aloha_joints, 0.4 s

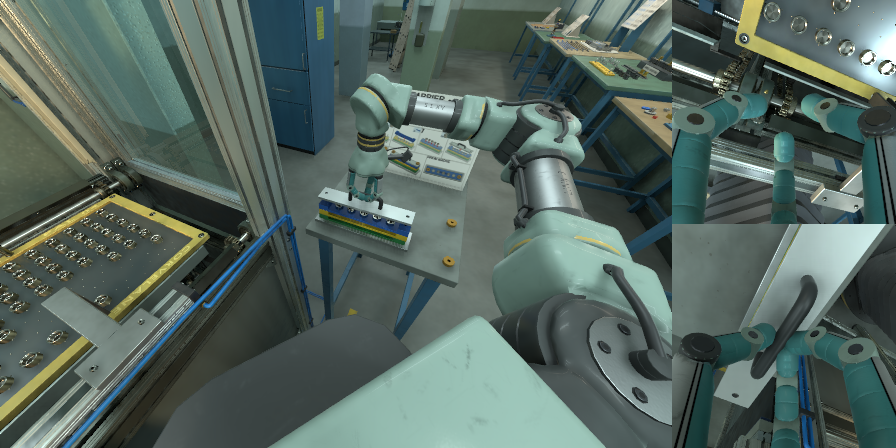R joints 97 56 -90 105 -126 117 62, 479 -319 138, 2 -4 -100, -62 79 -4, 6, tips 0 -16 146, 6 6 143, -5 6 143. L joints 121 83 -97 111 -134 144 -25, 349 470 225, 0 0 -100, 100 2 0, 32, tips 0 24 147, 21 -12 147, -20 -12 147. Torso joints 398. Base. Head -27 47. Camera 97 -35 532, 61 -31 -73, -45 -89 0
[2.119, 1.440, -1.699, 1.932, -2.335, 2.505, -0.438, 0.22, 0.000, 0.024, 0.147, 0.021, -0.012, 0.147, -0.020, -0.012, 0.147, 1.698, 0.974, -1.575, 1.837, -2.206, 2.049, 1.082, 0.04, 0.000, -0.016, 0.146, 0.006, 0.006, 0.143, -0.005, 0.006, 0.143, 0.398, 0.000, 0.000, 0.000, -0.468, 0.821]

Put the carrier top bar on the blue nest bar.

[2.119, 1.441, -1.699, 1.932, -2.335, 2.505, -0.439, 0.22, 0.000, 0.024, 0.147, 0.021, -0.012, 0.147, -0.020, -0.011, 0.146, 1.695, 0.977, -1.573, 1.847, -2.208, 2.048, 1.090, 0.00, 0.000, 0.002, 0.136, -0.007, -0.004, 0.132, 0.009, -0.005, 0.132, 0.398, 0.000, 0.000, 0.001, -0.467, 0.821]
